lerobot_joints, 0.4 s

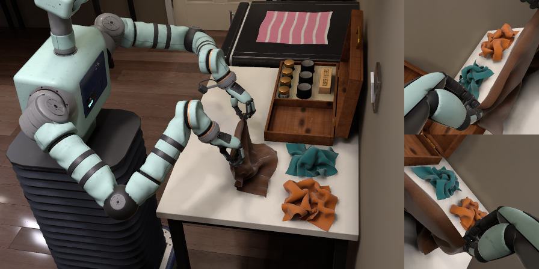R joints 52 35 -29 110 71 -119 85, 540 -136 141, 1 0 -100, 100 8 1, 0, tips 10 40 102, 18 42 104, 3 46 104. L joints 67 42 -50 106 74 -99 83, 541 73 142, 1 0 -100, -96 26 -1, 0, tips 13 -35 103, 16 -47 105, 4 -46 104. Torso joints 242. Base. Camera 770 -1158 1087, -22 75 -62, 97 21 -10
{"right_j1.pos": 51.7, "right_j2.pos": 34.9, "right_j3.pos": -28.7, "right_j4.pos": 109.9, "right_j5.pos": 71.2, "right_j6.pos": -118.7, "right_j7.pos": 84.8, "right_grip.pos": 0, "right_thumb_x.pos": 10.2, "right_thumb_y.pos": 40.0, "right_thumb_z.pos": 101.7, "right_index_x.pos": 18.3, "right_index_y.pos": 42.3, "right_index_z.pos": 103.6, "right_middle_x.pos": 2.6, "right_middle_y.pos": 46.3, "right_middle_z.pos": 104.4, "left_j1.pos": 66.9, "left_j2.pos": 41.5, "left_j3.pos": -49.6, "left_j4.pos": 106.1, "left_j5.pos": 74.4, "left_j6.pos": -99.2, "left_j7.pos": 83.3, "left_grip.pos": 0, "left_thumb_x.pos": 12.9, "left_thumb_y.pos": -34.9, "left_thumb_z.pos": 102.9, "left_index_x.pos": 16.2, "left_index_y.pos": -47.0, "left_index_z.pos": 104.9, "left_middle_x.pos": 3.8, "left_middle_y.pos": -46.4, "left_middle_z.pos": 104.1, "t1.pos": 241.8, "forward.pos": 0.0, "left.pos": 0.0, "turn_left.pos": 0.0}

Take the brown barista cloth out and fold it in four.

{"right_j1.pos": 44.9, "right_j2.pos": 35.8, "right_j3.pos": -30.9, "right_j4.pos": 117.1, "right_j5.pos": 67.7, "right_j6.pos": -118.5, "right_j7.pos": 88.0, "right_grip.pos": 0, "right_thumb_x.pos": 15.9, "right_thumb_y.pos": 61.1, "right_thumb_z.pos": 89.7, "right_index_x.pos": 16.3, "right_index_y.pos": 28.6, "right_index_z.pos": 96.4, "right_middle_x.pos": 3.7, "right_middle_y.pos": 37.5, "right_middle_z.pos": 99.7, "left_j1.pos": 61.7, "left_j2.pos": 42.5, "left_j3.pos": -52.1, "left_j4.pos": 113.6, "left_j5.pos": 70.0, "left_j6.pos": -100.0, "left_j7.pos": 88.7, "left_grip.pos": 0, "left_thumb_x.pos": 16.6, "left_thumb_y.pos": -59.7, "left_thumb_z.pos": 89.7, "left_index_x.pos": 16.5, "left_index_y.pos": -27.8, "left_index_z.pos": 95.6, "left_middle_x.pos": 4.3, "left_middle_y.pos": -39.4, "left_middle_z.pos": 100.8, "t1.pos": 241.8, "forward.pos": 0.0, "left.pos": -0.2, "turn_left.pos": 0.0}
